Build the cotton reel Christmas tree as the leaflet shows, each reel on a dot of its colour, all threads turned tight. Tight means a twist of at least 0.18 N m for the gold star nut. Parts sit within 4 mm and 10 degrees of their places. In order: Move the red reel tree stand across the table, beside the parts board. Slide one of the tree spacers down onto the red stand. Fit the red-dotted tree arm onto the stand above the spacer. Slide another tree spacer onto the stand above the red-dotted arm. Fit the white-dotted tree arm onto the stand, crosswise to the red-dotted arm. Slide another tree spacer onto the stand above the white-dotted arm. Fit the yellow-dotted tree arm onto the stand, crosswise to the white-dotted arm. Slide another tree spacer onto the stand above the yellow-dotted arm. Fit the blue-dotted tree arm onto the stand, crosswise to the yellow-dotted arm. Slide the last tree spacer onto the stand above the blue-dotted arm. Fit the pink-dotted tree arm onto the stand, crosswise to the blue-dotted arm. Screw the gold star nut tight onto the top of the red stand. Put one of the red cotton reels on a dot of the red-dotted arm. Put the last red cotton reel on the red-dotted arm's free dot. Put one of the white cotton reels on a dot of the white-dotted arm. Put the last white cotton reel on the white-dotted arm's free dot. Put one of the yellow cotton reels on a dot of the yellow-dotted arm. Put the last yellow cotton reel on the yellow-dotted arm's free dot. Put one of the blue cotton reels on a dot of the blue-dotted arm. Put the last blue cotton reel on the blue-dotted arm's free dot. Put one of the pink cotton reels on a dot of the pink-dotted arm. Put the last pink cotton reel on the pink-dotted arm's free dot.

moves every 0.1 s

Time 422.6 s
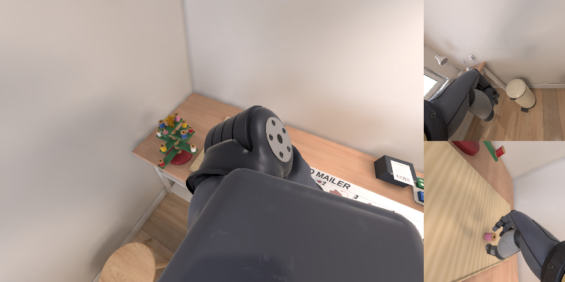C551 R537678371535591523444500583021t515521624i515572625m506543574r490541566l479539559e566608272 L397666159475597496596526511000t521456580i518452625m506457574r490460566l478461560e446570107 E429552

hold
hold
hold
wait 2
R505503509
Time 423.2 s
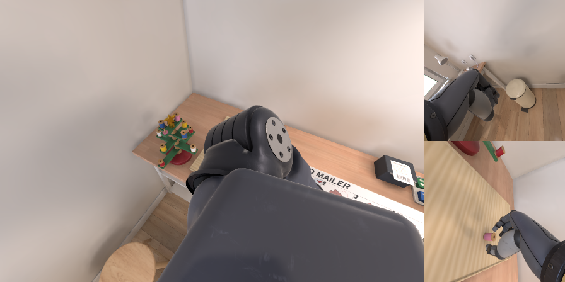C551 R537678371535591523444500583021t515521624i515572625m506543574r490541566l479539559e566608272 L397666159475597496596526511000t521456580i518452625m506457574r490460566l478461560e446570107 E429552

R509507517501500500500
R510510520
R510512519
R506514512500500499500
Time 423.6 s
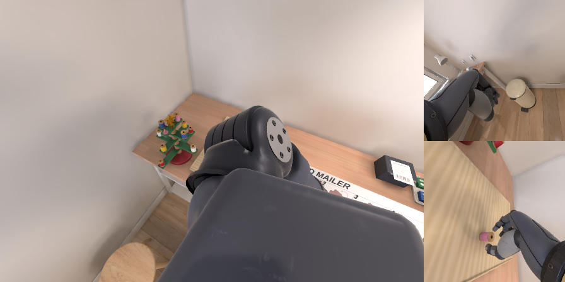C551 R541682379535591524444500583021t515521624i515572625m506543574r490541566l479539559e567609280 L397666159475597496596526511000t521456580i518452625m506457574r490460566l478461560e446570107 E429552

R502514504
R500508500
hold
hold
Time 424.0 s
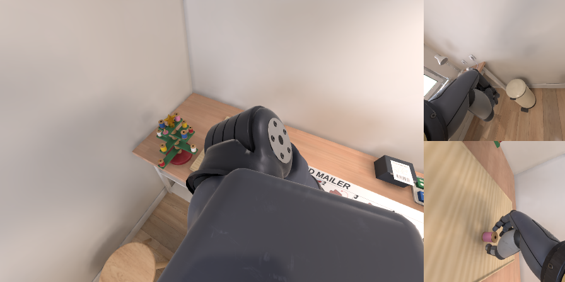C551 R542686380535590524444500583021t515521624i515572625m506543574r490541566l479539559e566611281 L397666159475597496596526512000t521456580i518452625m506457574r490460566l478461560e446570107 E429552

hold
Rt500504500i500496500
hold
Rt500504500i500496500
